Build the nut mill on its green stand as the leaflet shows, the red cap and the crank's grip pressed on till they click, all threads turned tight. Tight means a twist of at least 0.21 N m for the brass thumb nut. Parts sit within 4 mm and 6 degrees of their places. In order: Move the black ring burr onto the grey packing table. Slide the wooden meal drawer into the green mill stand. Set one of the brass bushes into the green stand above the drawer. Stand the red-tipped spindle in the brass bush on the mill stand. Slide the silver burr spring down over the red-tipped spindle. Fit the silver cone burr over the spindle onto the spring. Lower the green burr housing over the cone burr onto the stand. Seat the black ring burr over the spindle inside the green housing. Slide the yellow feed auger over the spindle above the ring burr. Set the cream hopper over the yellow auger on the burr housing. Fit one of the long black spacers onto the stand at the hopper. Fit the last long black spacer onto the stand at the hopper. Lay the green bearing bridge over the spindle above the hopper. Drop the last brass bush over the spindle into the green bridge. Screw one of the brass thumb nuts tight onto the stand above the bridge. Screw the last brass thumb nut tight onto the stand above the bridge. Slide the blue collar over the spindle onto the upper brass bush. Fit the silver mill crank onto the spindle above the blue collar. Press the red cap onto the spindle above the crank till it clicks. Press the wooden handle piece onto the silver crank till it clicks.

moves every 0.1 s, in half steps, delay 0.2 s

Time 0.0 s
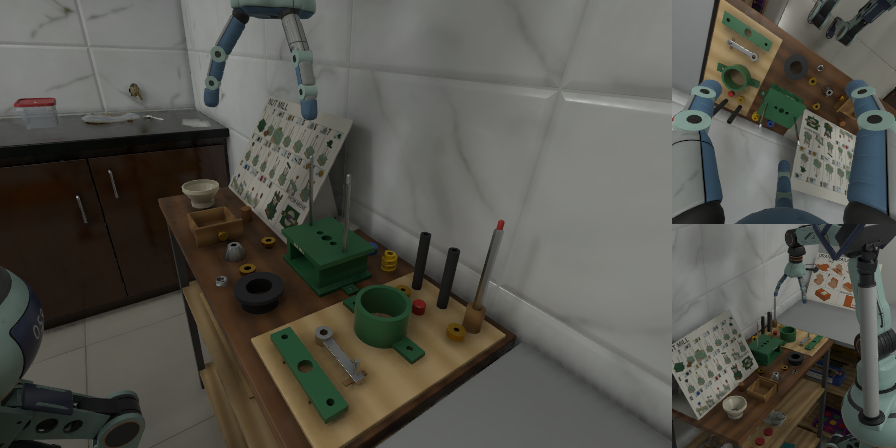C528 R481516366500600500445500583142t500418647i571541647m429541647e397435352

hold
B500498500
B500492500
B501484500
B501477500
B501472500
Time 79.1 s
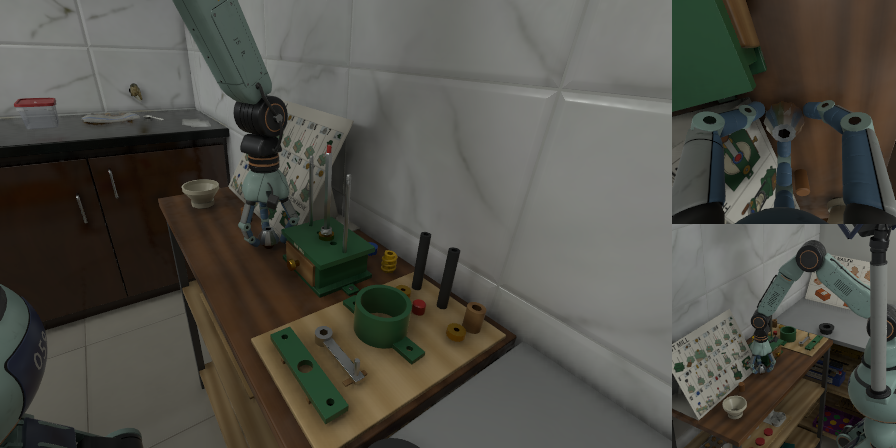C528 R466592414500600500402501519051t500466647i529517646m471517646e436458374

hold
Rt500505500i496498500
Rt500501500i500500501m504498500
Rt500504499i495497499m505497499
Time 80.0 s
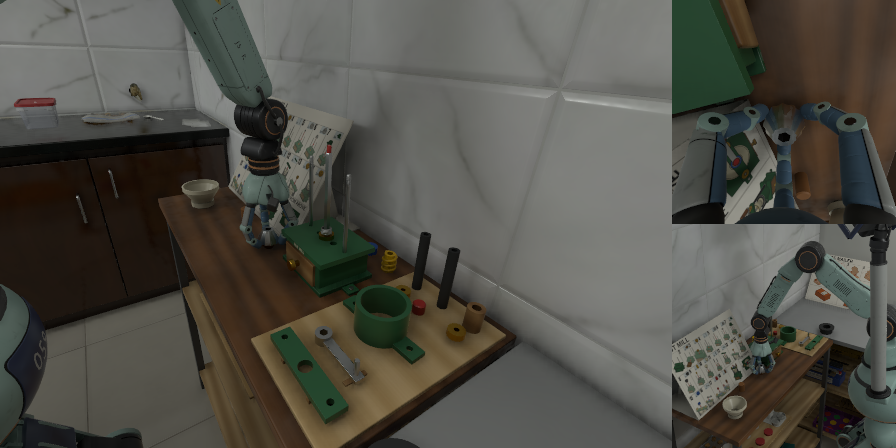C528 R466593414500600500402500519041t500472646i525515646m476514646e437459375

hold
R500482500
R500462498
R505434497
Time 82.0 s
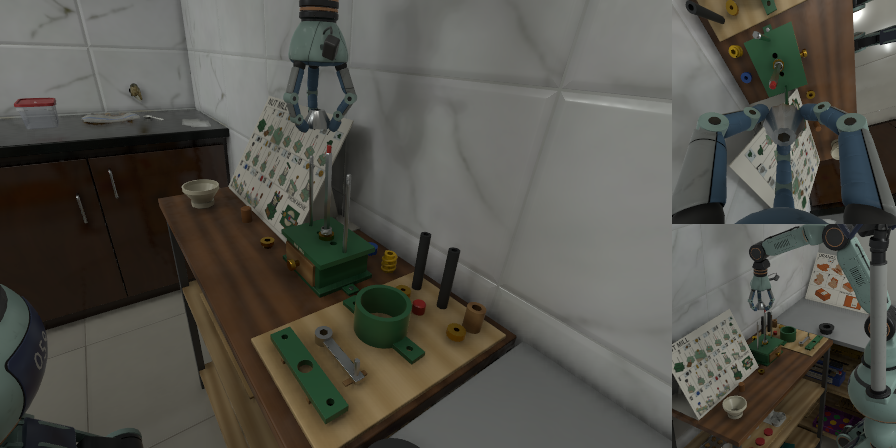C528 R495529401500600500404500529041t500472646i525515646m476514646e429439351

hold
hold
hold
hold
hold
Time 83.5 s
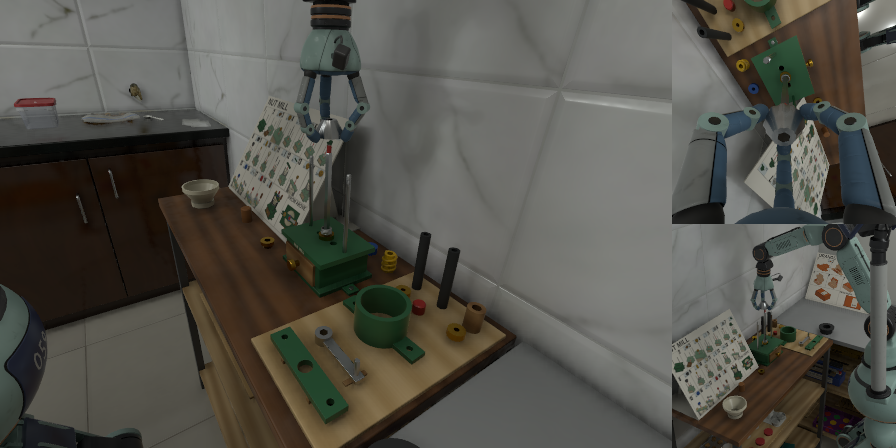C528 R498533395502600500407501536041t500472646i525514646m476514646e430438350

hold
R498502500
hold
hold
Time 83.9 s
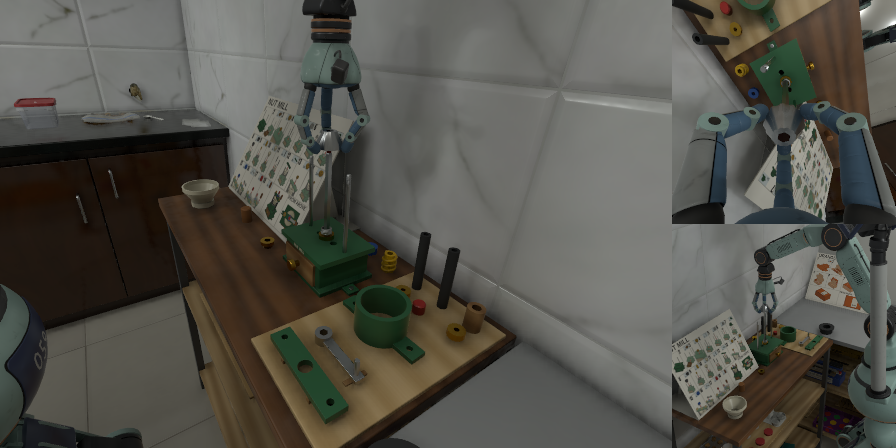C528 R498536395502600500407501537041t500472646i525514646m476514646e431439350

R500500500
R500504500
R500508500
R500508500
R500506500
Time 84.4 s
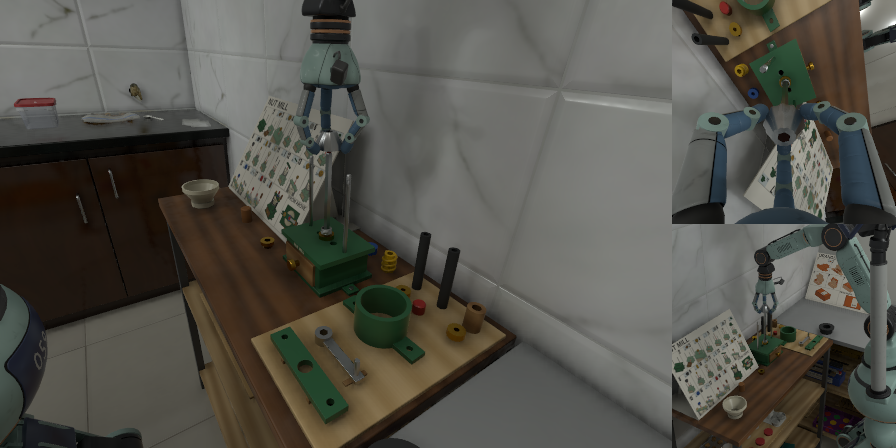C528 R498537395502600500407501537041t500472646i525514646m476514646e431439350

R500504500
R500502500
R500502500
R500506500
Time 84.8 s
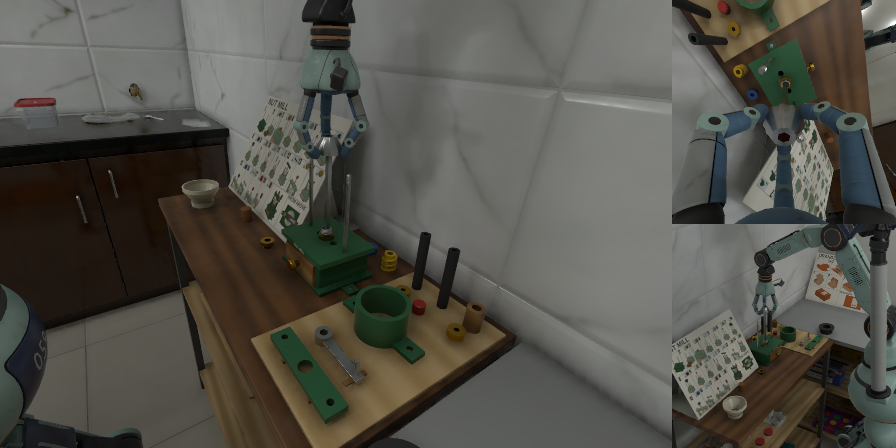C528 R498539395502600500407501537041t500472646i525514646m476514646e431439350

R500508500i479488489m520488490
R500508500
R500506500
hold
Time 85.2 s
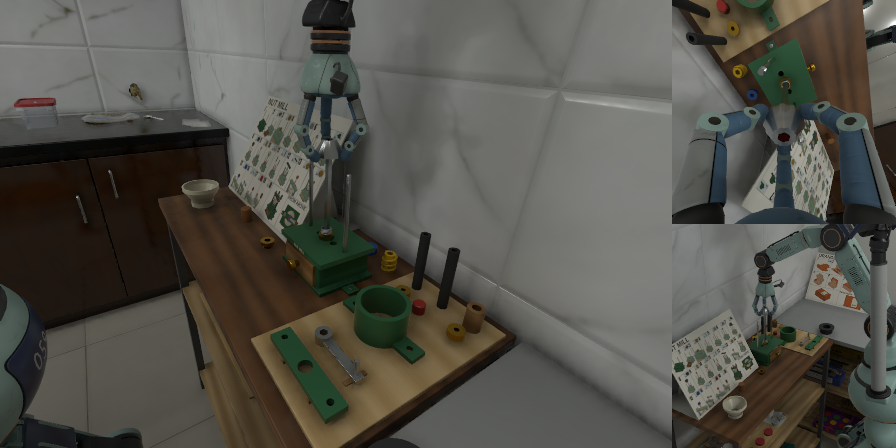C528 R498540395502600500407501537041t500472646i525514646m476514646e432440351

hold
hold
R500510500
R500524500
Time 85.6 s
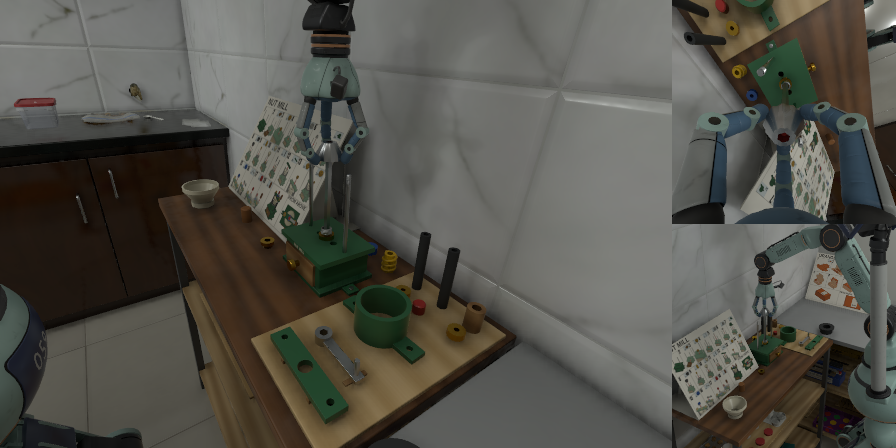C528 R498541395502600500407501537041t500472646i524515646m475514646e432440351

R500540500i480487490
R500552500
R500554500
R500552500
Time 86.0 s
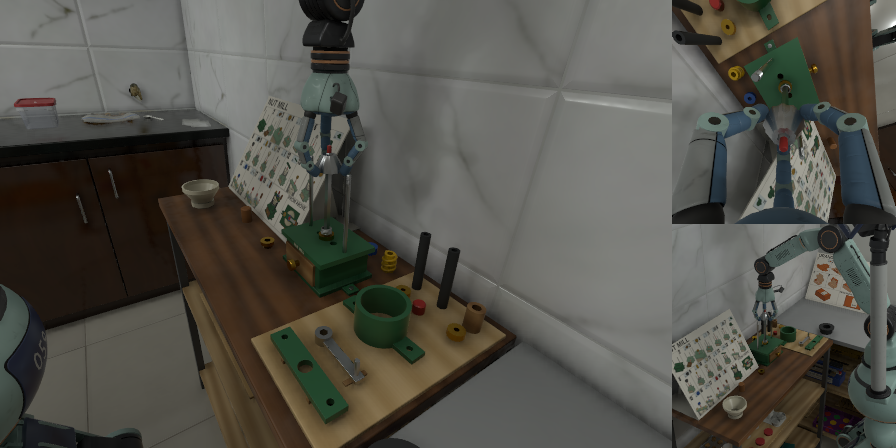C528 R498551395502600500407501537041t500472646i525514646m475514646e435442353

R500540500
R502528500t500513495i485490493m516491493
R500514500t500504499i495496498m506497498
Rt500499500i501500500m499500500
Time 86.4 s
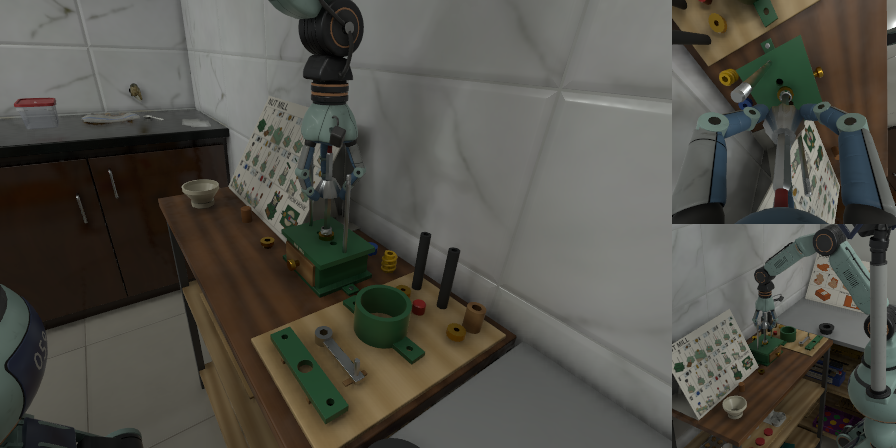C528 R498559395502600500407501537041t500472646i525514646m475514646e438446355

Rt500497500i502502500m497501500
Rt500496500i503502500m496502500
Ri503502500
Rt500497500m497502500
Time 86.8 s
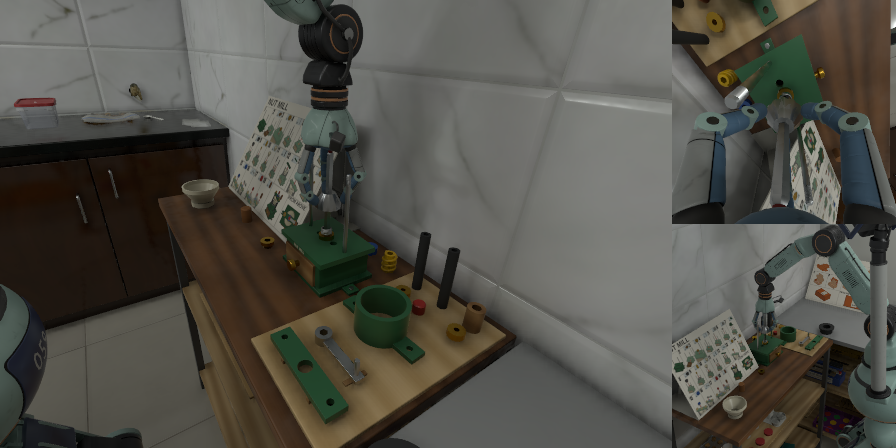C528 R498559395502600500407501537047t500468646i527516646m473515646e438446355

Ri502501500
Rm499501500
hold
Rm500501500
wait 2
R500482500
R500460500
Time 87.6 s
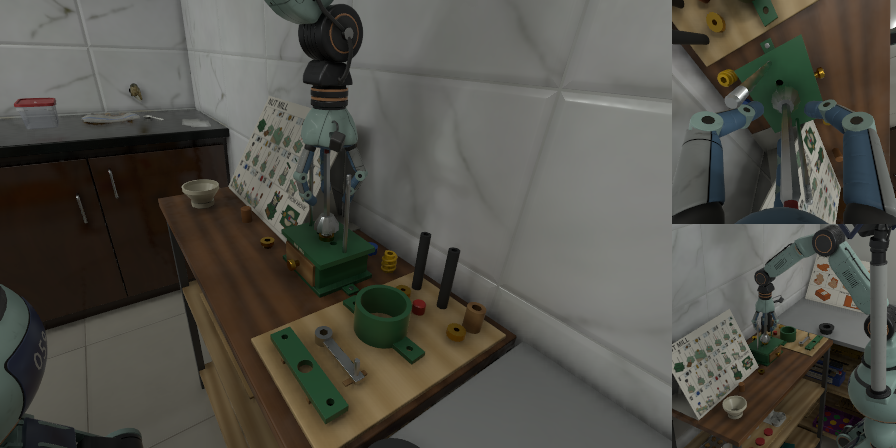C528 R498559395502600500407501537054t500465646i530518646m470517646e438446355

R500434500
R500412500
R503400496
R507402487500504500500t500494500i505503500m494503500
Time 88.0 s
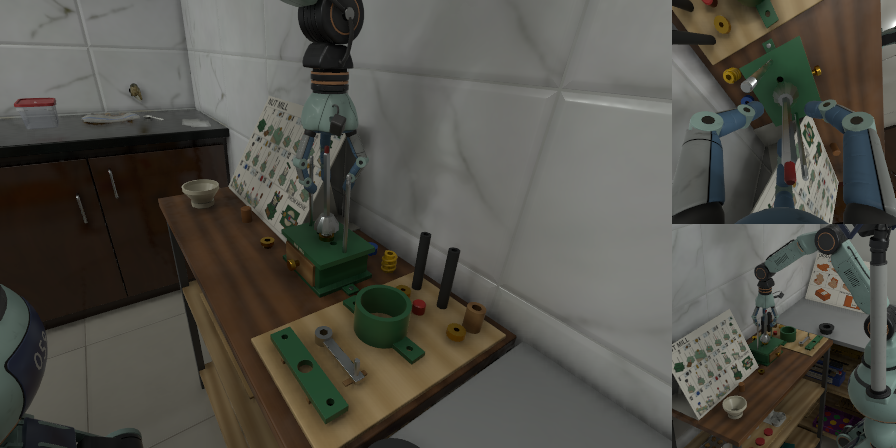C528 R498549395502600500407502537054t500465646i530518646m470517646e434441352

R520428461500526502500t500482500i516509500m484509500
R535460435500550502500t500479500i518510500m482510500
R546500421502562502500i514508500
R547534417500562502500m493504500
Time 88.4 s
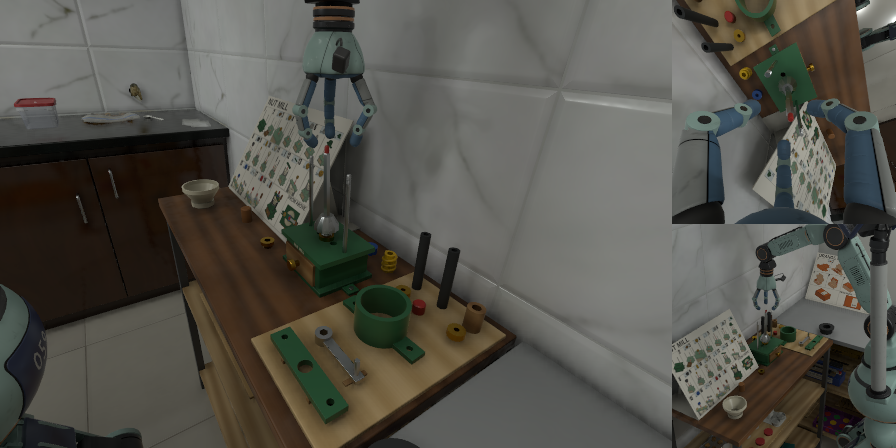C528 R501530389502600500413501549076t500454647i539523647m461523647e430437346

R541564424500554500500
R535580434500546500500
R532588439500542500500
R531590443498542500500
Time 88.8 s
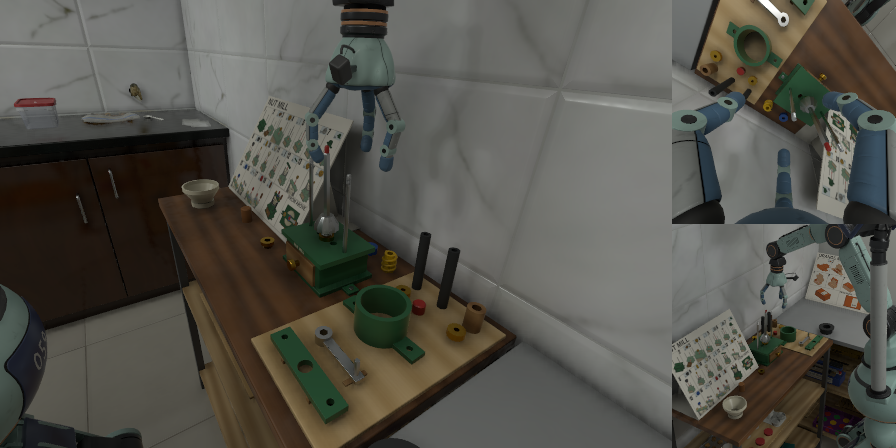C528 R510539372501600501441500581098t500443647i549528647m451528647e437440342

R531590443498542500500
R531588443500540500500
R528584448500536500500
R522576459500530500500
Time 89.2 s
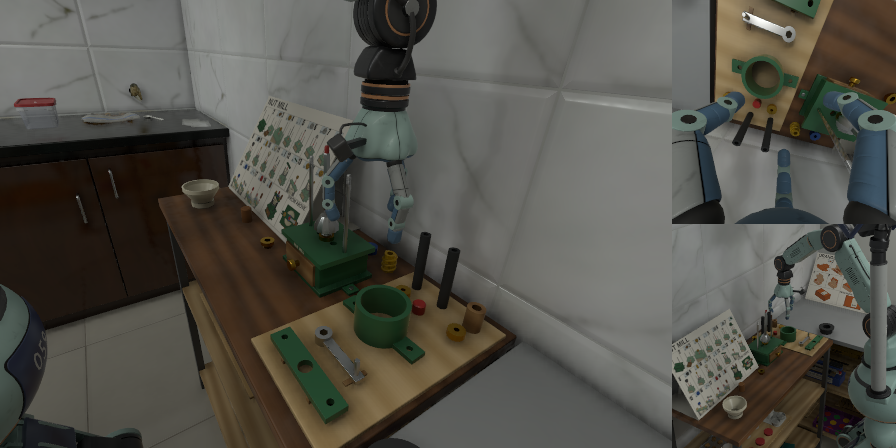C528 R517559359500600500470500595098t500443647i549528647m451528647e449449340

R512560478500518498500
R503540493
R500520498
hold
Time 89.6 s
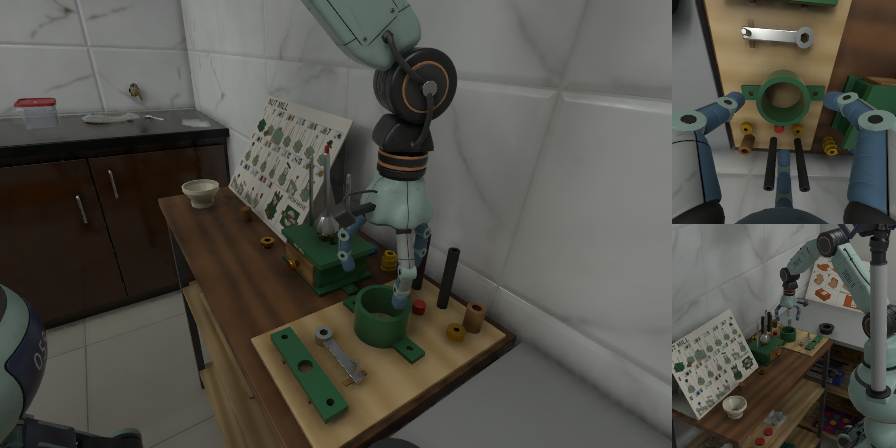C528 R520574352500600501488499599098t500443647i549528647m451528647e455455339

hold
hold
hold
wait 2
R500510502
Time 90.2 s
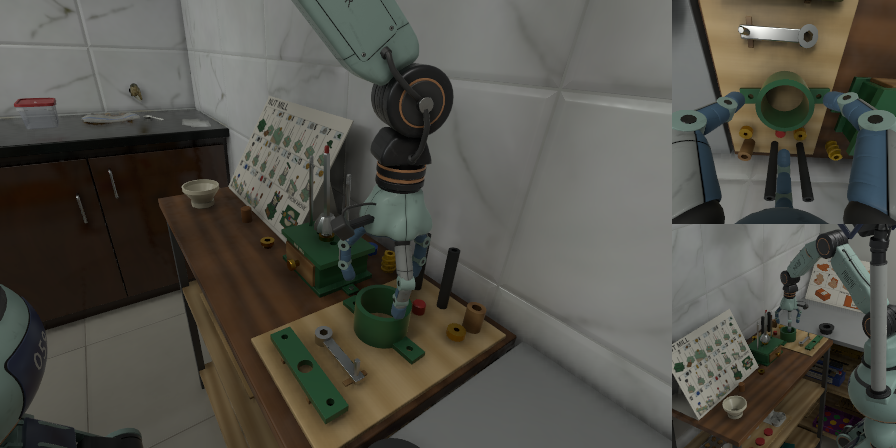C528 R520575352501600500487500599098t500443647i549528647m451528647e456456339

R498522502
R500530502
R500534500
R500530500500498502500
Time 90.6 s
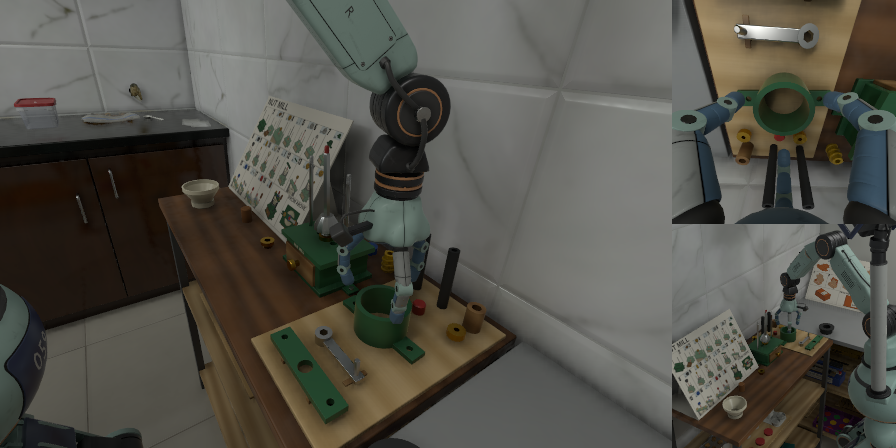C528 R520579352500600500487500599098t500443647i549528647m451528647e457458340

R500522500t500506500i496497500m504498500
R500510500
Ri496498500m504498500
Rt500503500i496498500m504498500
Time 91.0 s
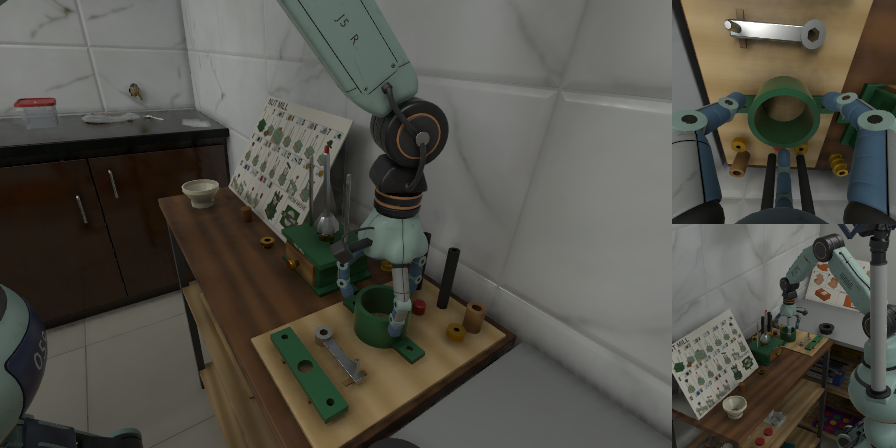C528 R520584352499600500486500599091t500447647i547527647m453527647e460461340

Rt500504500i496498500m504498500
Rt500504500i496498500m504498500
Rt500505500i496498500m504497500
Rt500499500i496498500m504497500
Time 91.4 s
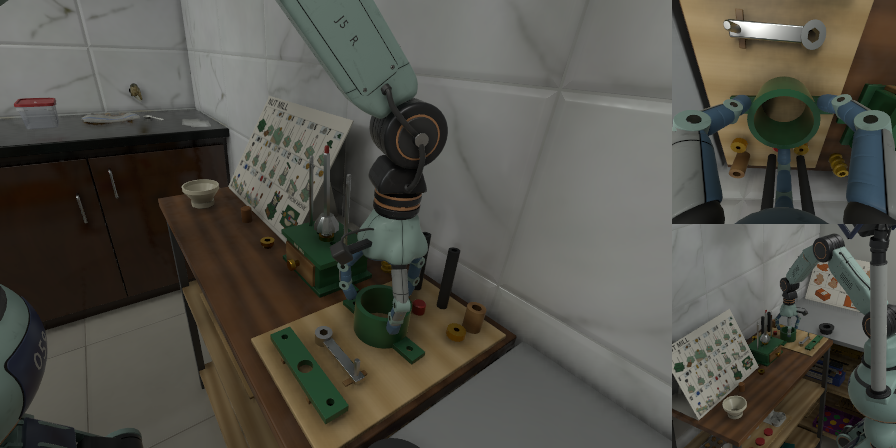C528 R520584352500600500486500599082t500452647i542524647m458525647e459461340

Rt500503500
Rt500511499i487493498m513493498
R500502500t500518497i479488495m521488495
Rt500520496i477486494m524487494
Rt500519496m523486494
hold
R500500500
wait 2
R500482502
R497460504
R486432511
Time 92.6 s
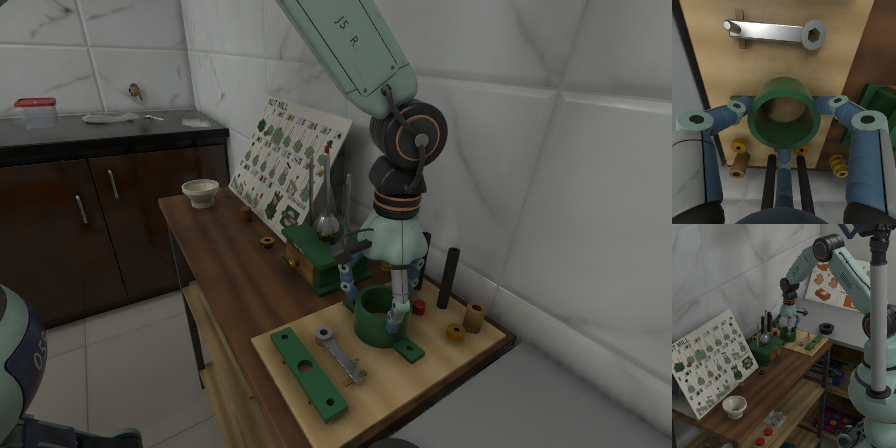C528 R520584352499600500486500599077t500454647i540523646m460524647e459460340

R474410519
R466396528500502500500
R461394531
R461394531500502500500
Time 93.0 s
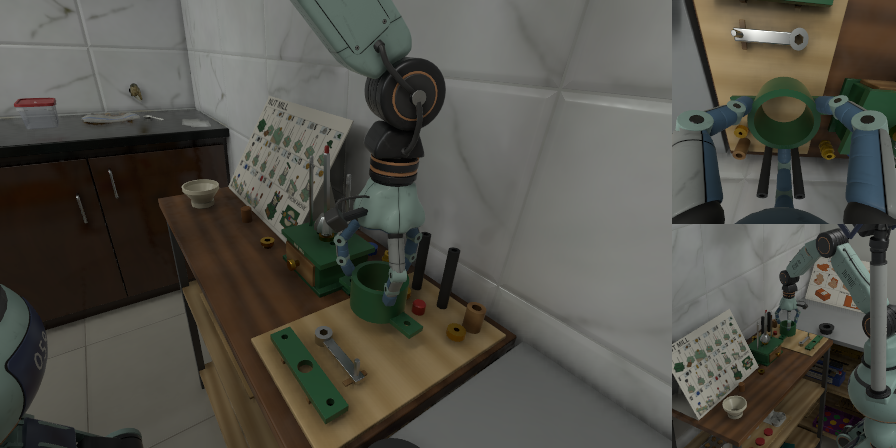C528 R516568355500600500487500599077t500454647i540523646m460524647e449449340

R462396529
R462394529
R461394531500502502500
R462398537
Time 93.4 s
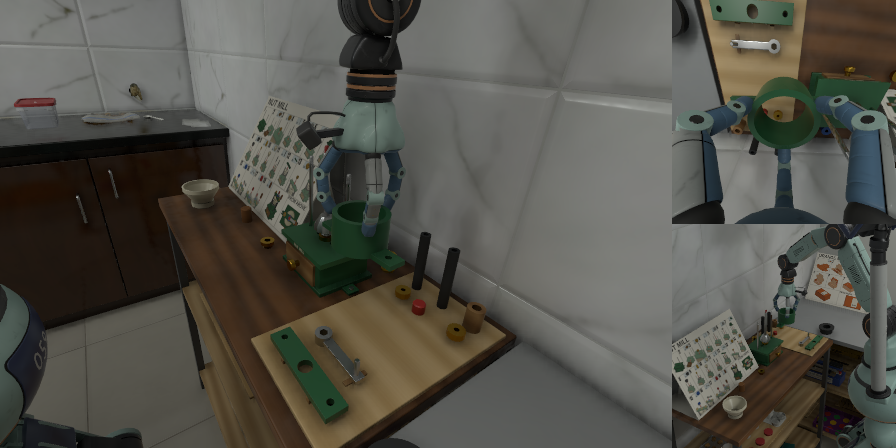C528 R508546362500600500488500599077t500454647i540523646m460524647e434438340

R464402548
R470424570500502500500
R478448592500504500500
R488472602500504502500
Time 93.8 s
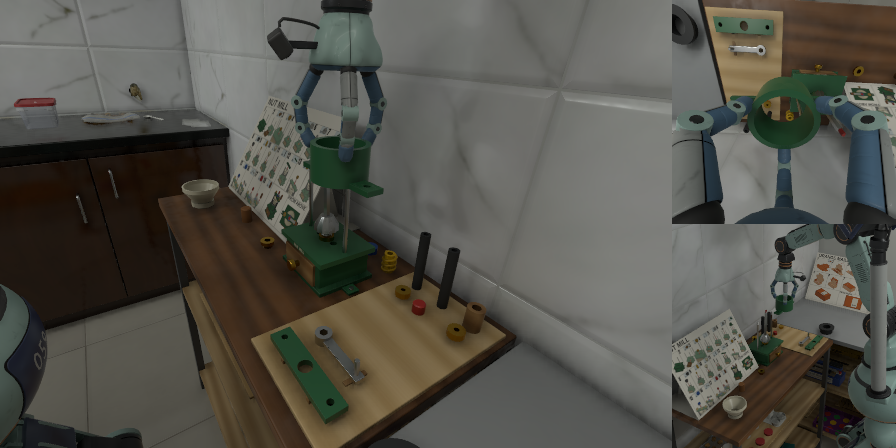C528 R500524371500600500489500599077t500454647i540523646m460524647e424432340

R496490595502504502500
R503500570
R506502544502502500500
R504502521
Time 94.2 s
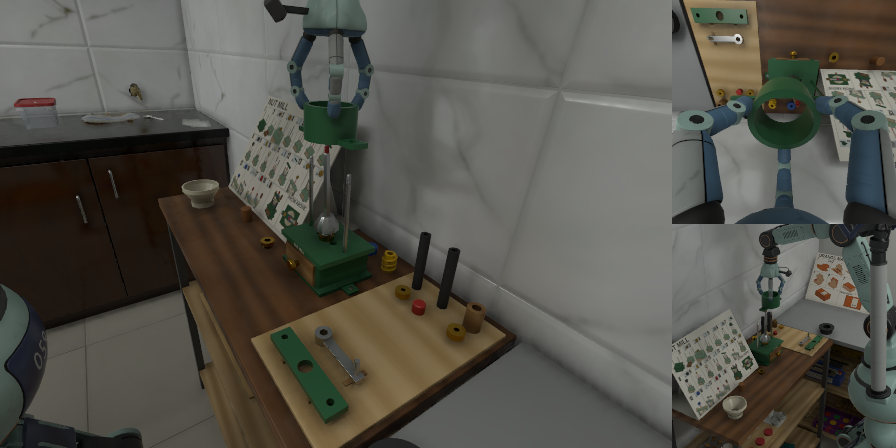C528 R498519392500600499492501600077t500454647i540523646m460524647e428436347

hold
hold
hold
hold
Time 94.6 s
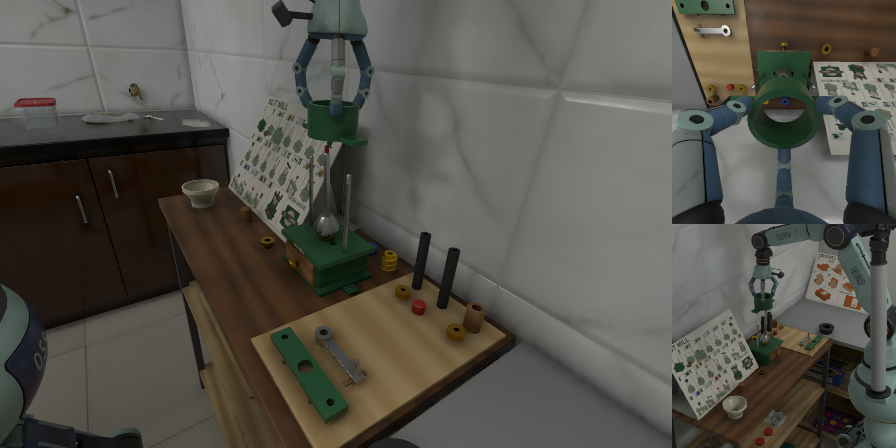C528 R499520396500600500493500600077t500454647i540523646m460524647e429437349

hold
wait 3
R498510498m522485494
R496524497
R494536497
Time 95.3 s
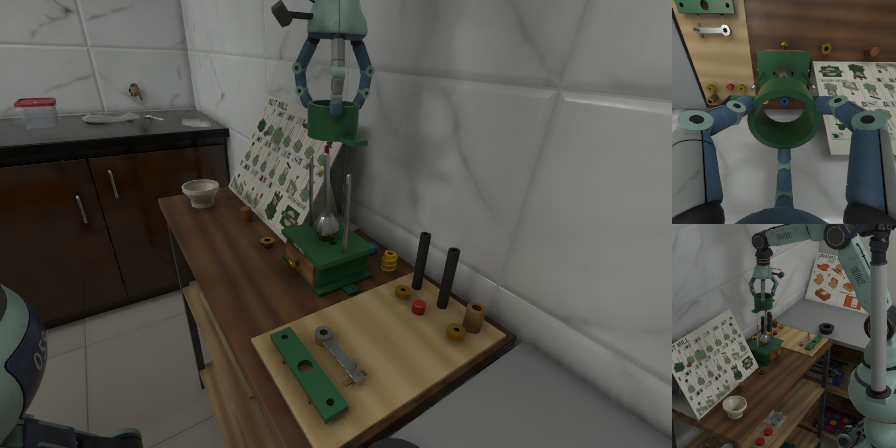C528 R499521396500600500493500600077t500454647i540523646m460524647e429437349

R494542497
R496536497
R498526498
R498514500498500500500
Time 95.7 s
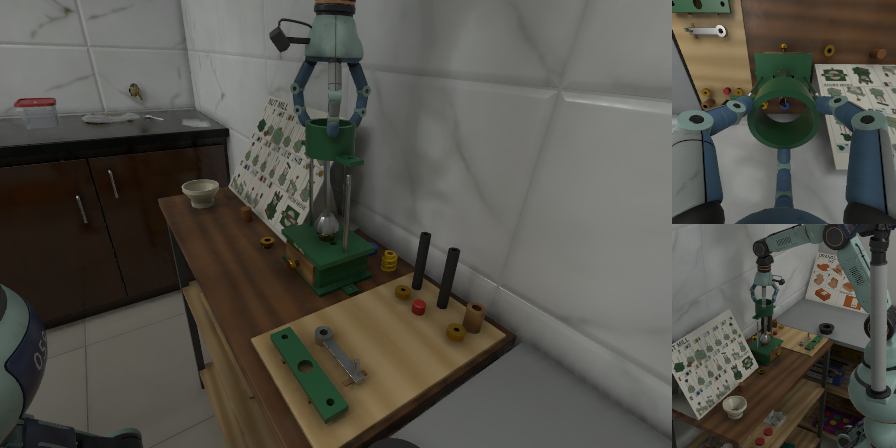C528 R498529395500600500493500600077t500453647i540523646m459523647e430438349

hold
hold
hold
R500498498
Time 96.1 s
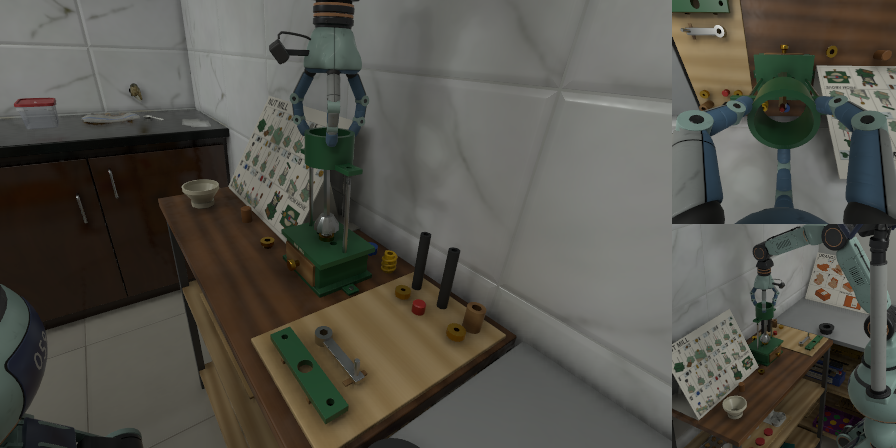C528 R498531395500600499493501600077t500453647i540523646m459523647e430438350

R500502498
hold
R500502500
R500502500
R500504500
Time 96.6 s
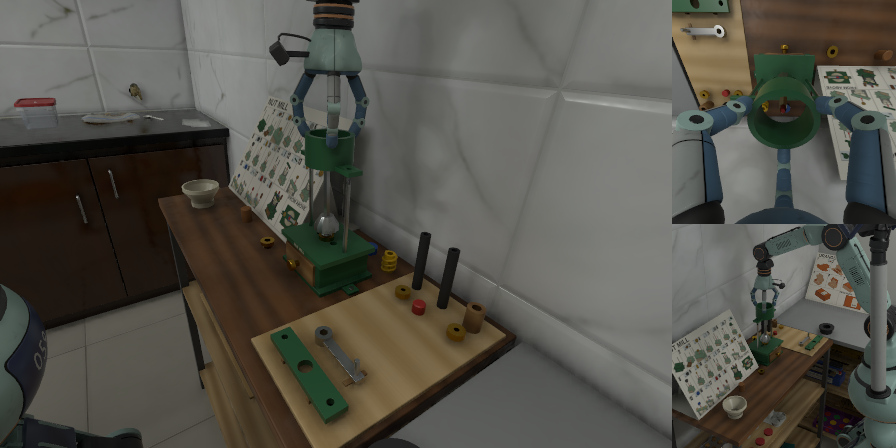C528 R498532395500600499493501600077t500453647i540523646m459523647e431439350

R500504500
R498506500
R498508500
R500510500
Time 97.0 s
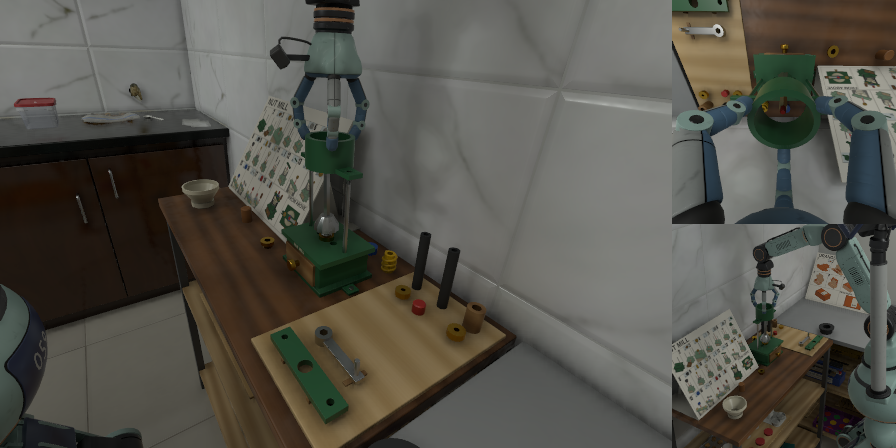C528 R498533395500600499493501600077t500453647i540523646m459523647e431439350

R500510500
R500510500
R500508500
R500506500
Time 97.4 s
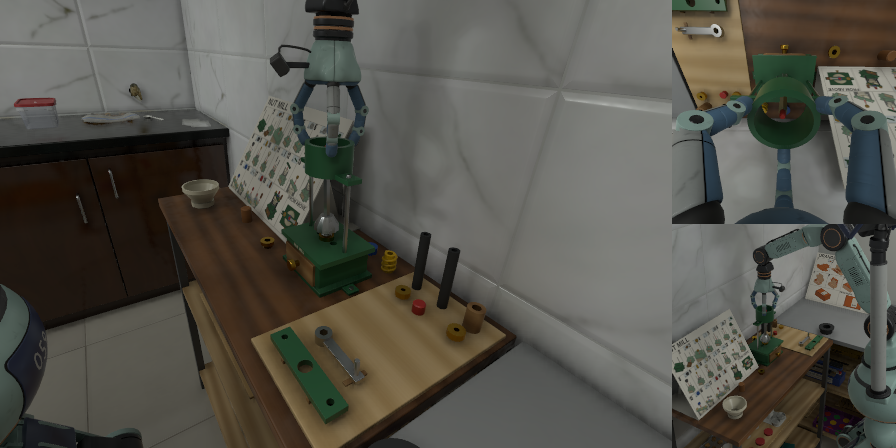C528 R498536395500600499493501600077t500453647i540523646m459523647e432439351

hold
hold
R500512500
R500530500
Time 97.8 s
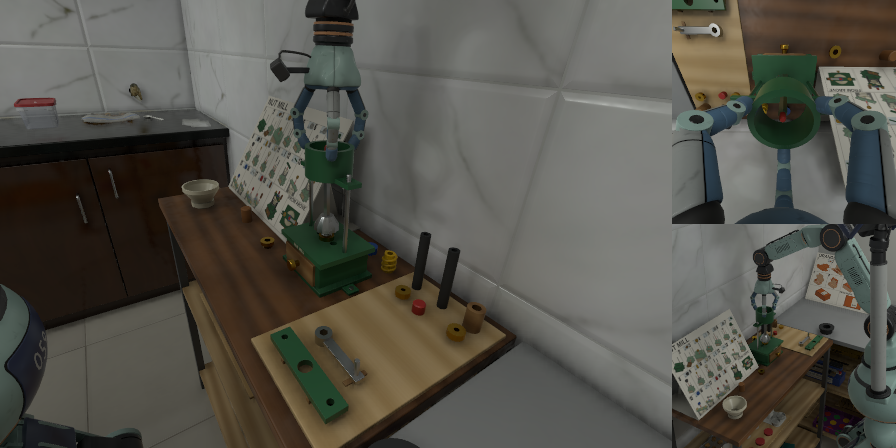C528 R498537395500600499493501600077t500453647i540523646m459523647e432440351

R500550500
R500562500
R500564500
R498562500
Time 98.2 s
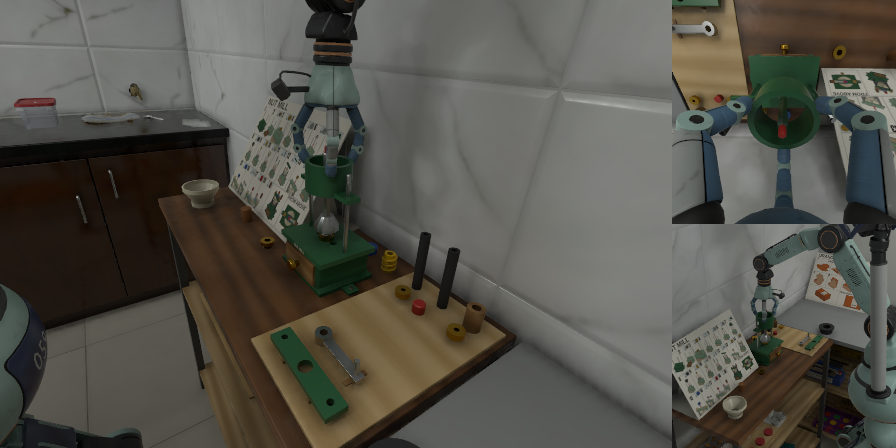C528 R498547395500600499493501600077t500453647i540523646m460523647e435443353

R498550500
R500534500t500514497i483489496m517489496
R500516500t500505499i494496499m506496499
R500504498t500499500i501501500m499501500
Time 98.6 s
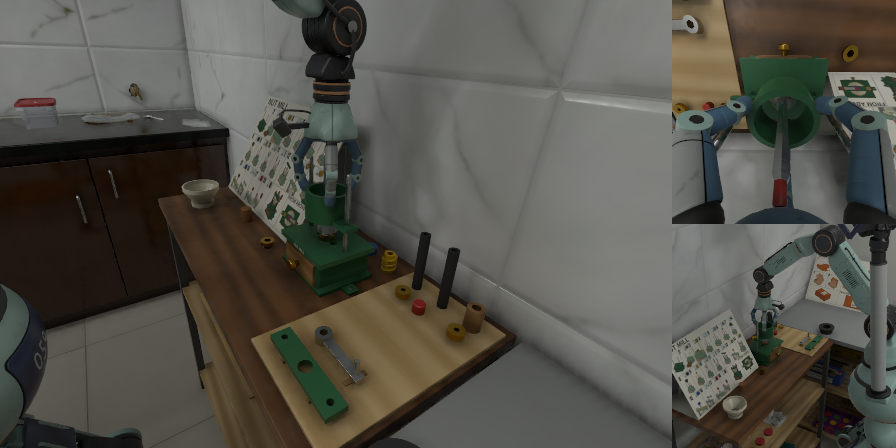C528 R498559395500600499493501600078t500453647i540523646m459523647e439446355

R500498500502500500500t500497500i503502500m497502500
Rt500496500i504502500m496502500
Rt500495500i505503500m496502500
Rm497502500
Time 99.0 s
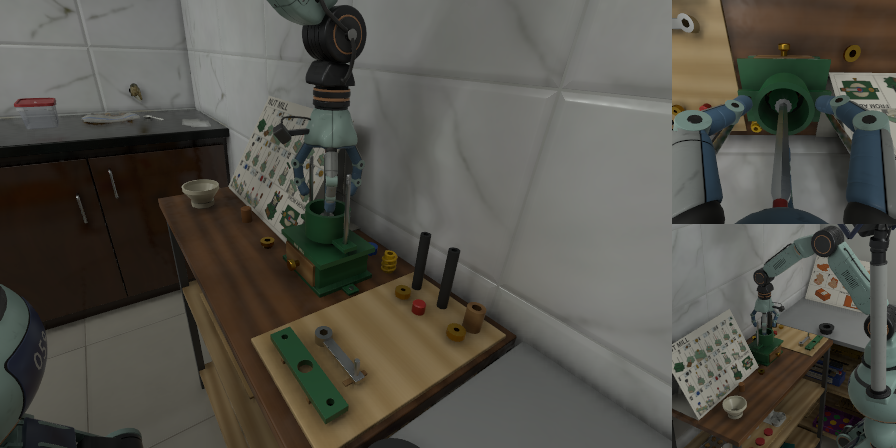C528 R498559395499600500493500600084t500450646i543525646m457525647e439447355

Ri502501500
hold
hold
R500484498
R501464494t500496500i503502500m497502500
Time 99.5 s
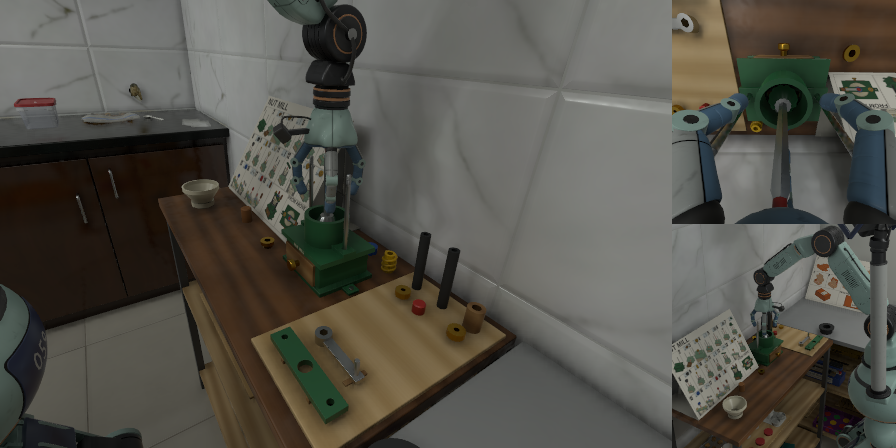C528 R498559395499600500493500600091t500447646i546527647m454527647e439447355

R505448476
R509440455
R512436437
R516440430
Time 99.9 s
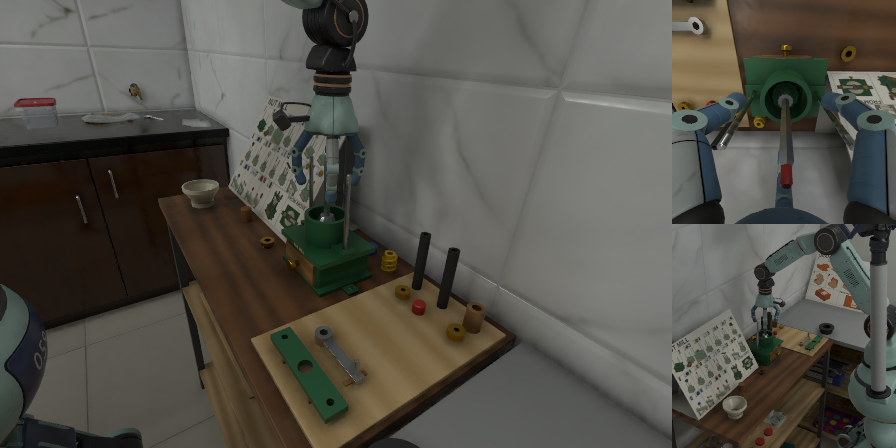C528 R499551392500600500493500600097t500443647i548528647m452528647e435442351

R515458432
R512480437
R515508432
R518530418
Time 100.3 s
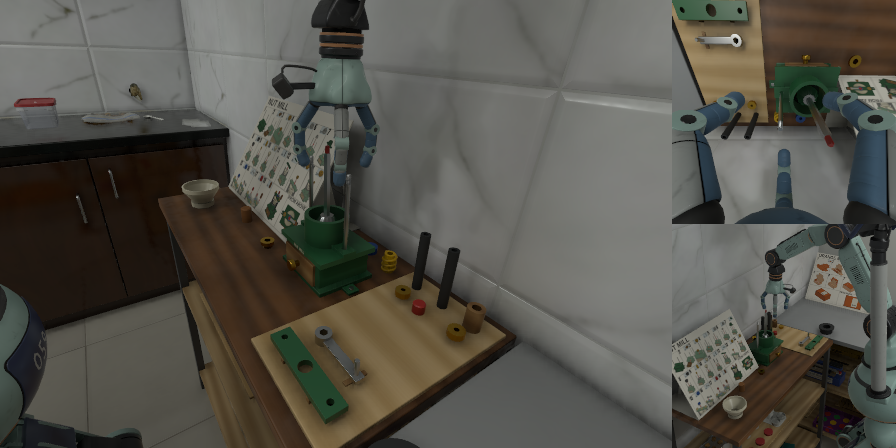C528 R501540377500600500493499600098t500443647i549528647m451528647e432437343

R520542408
R523544405
R521544404
R521544404
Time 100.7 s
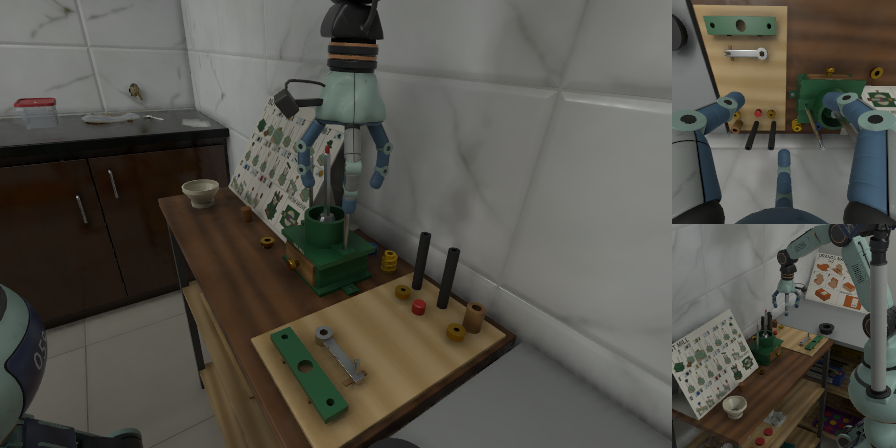C528 R505546359499600501493499600098t500443647i549528647m451528647e435438338

R521546404
R521544404498502498500
R521544404
R521544404
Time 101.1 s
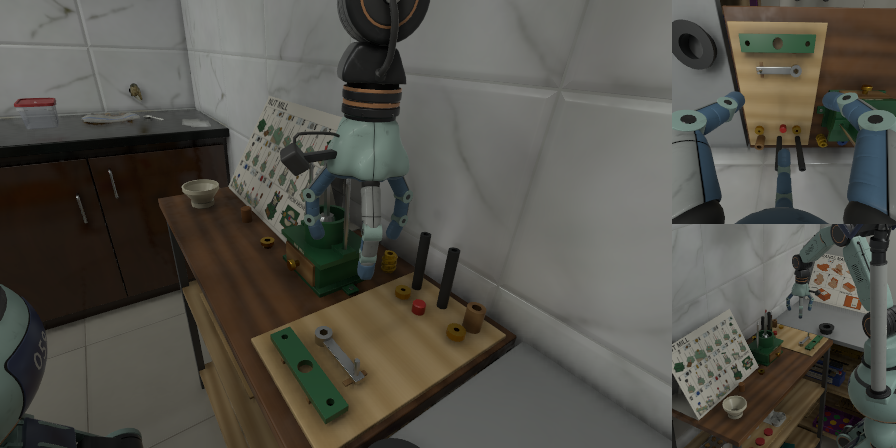C528 R510557335499600501493499600098t500443647i549528647m451528647e442441331

R521544404
R520544406
R520544406
R518544406
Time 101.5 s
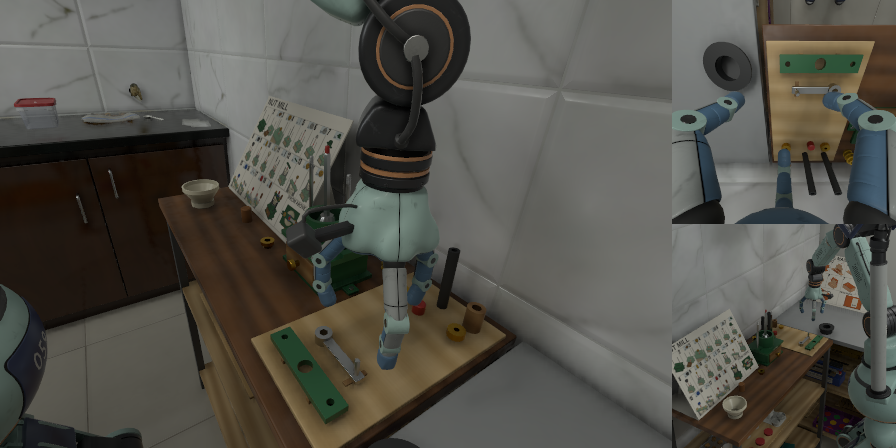C528 R514567314500600501493499600098t500443647i549528647m451528647e450447322

R518544420
R514544440
R506538467
R502532488
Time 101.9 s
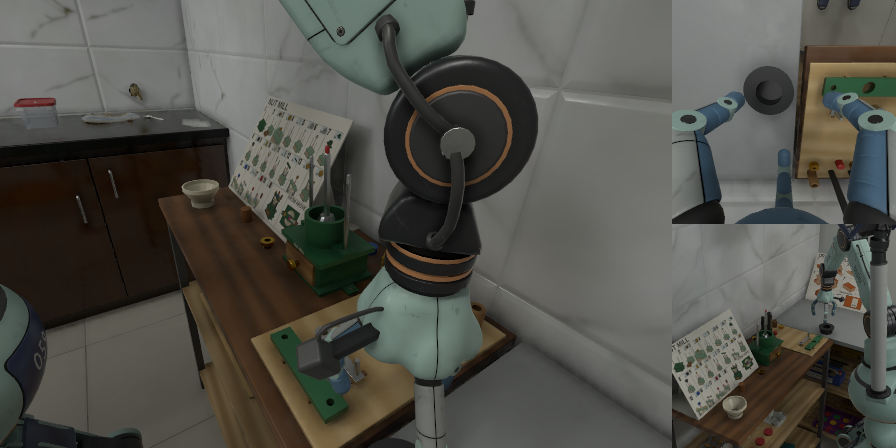C528 R517576298499600501493499600098t500443647i549528647m451528647e457455313

R500520500
hold
hold
hold
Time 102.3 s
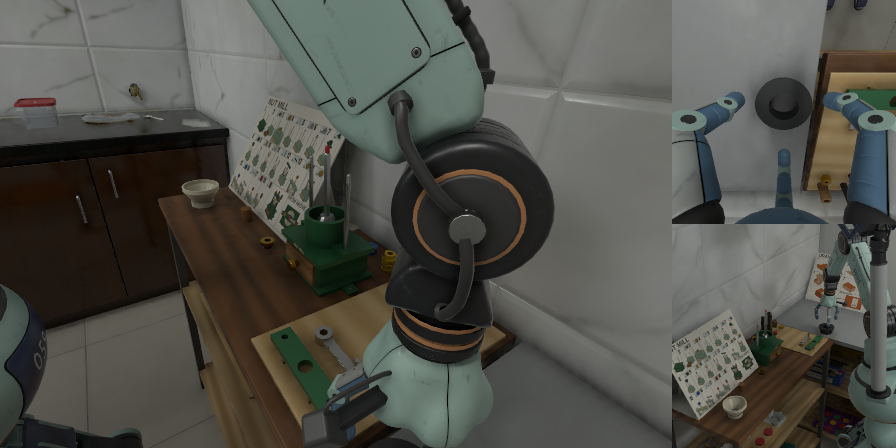C528 R518581295500600500493500600098t500443647i549528647m451528647e459457312

hold
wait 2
R500510498
R500520498
R500530498
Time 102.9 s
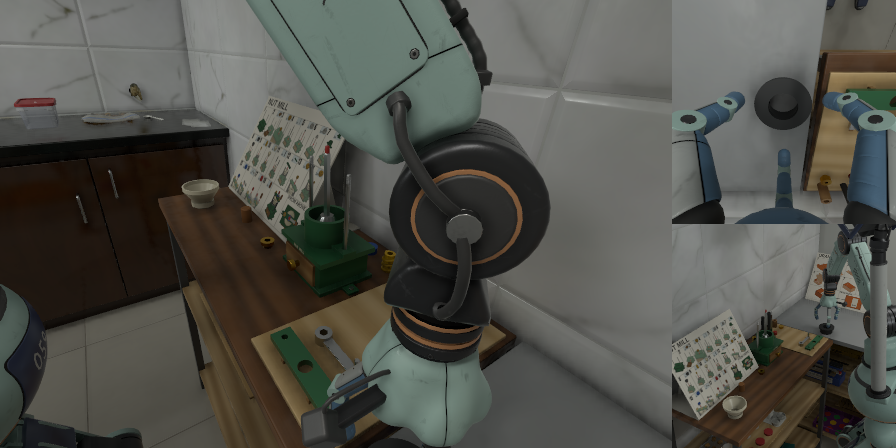C528 R518582295500600500493500600098t500443647i549528647m451528647e459458312

R500536500
R500532500
R500522500t500506500i496497500m504497500
R500510500
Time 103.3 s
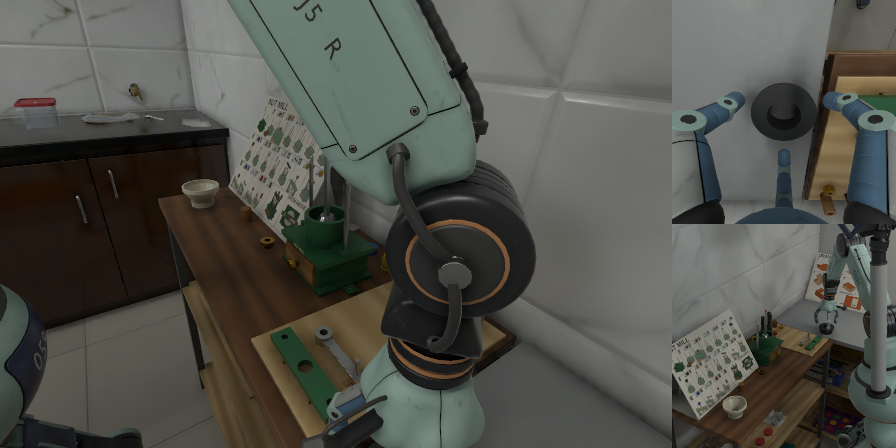C528 R518589295500600500493500600098t500443647i549528647m451528647e462462311

Rt500505500i496497500m504497500
R500500500t500503500i495498500m504498500
Rt500504500i495498500m504498500
Rt500504500i495498500m504498500
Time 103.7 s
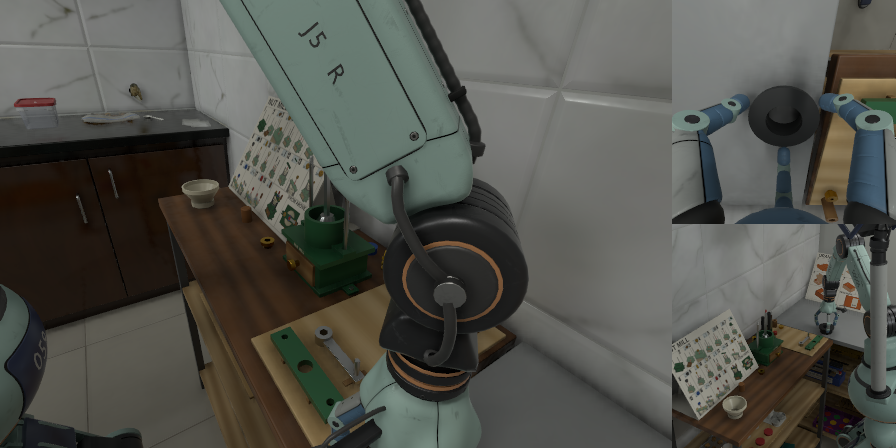C528 R518590295500600500493500600086t500449647i544525647m456525647e463462311

Rt500505500i496497500m504498500
Rt500499500i500499500m501500500
Rt500506499i493495499m508496499
Rt500512498i484491497m515491497
Rt500518497i478488495m521488495
hold
Rt500516497
Rm520488495
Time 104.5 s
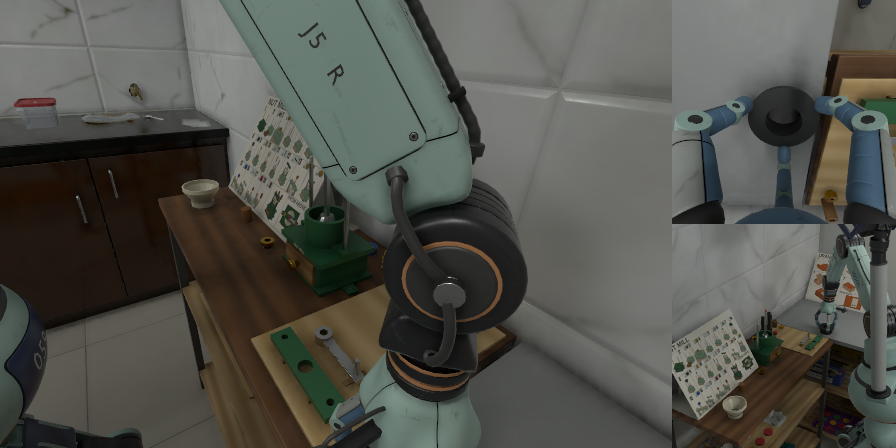C528 R518590295500600500493500600078t500453646i540524646m460524646e463462311

hold
R500498500
R500482502
R498464508
R492446533
R486438560
R482432580
